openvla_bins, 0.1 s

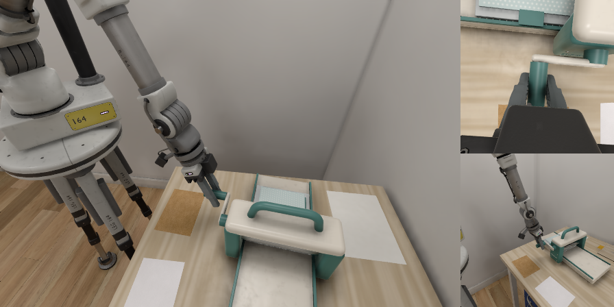R -35 116 578, 35 77 54, -24 63 -74, 22. Camera 550, -1 -76 -65

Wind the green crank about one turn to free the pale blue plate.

127 139 130 128 128 128 60
